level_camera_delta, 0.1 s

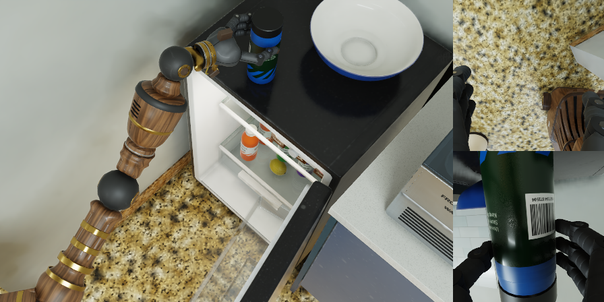R 102 972 821, 84 21 51, -52 0 85, 67, tips 0 -48 145, 23 37 147, 0 37 146, -23 38 147. L -1078 1300 442, 0 100 0, 98 0 19, 126, tips 0 76 145, 23 -74 147, 0 -74 147, -23 -74 147. Camera 1751, 2 88 47, 100 -2 0

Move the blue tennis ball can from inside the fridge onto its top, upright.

R500503502499500500485t500513499i500493499m500493499r500493498 L500500500
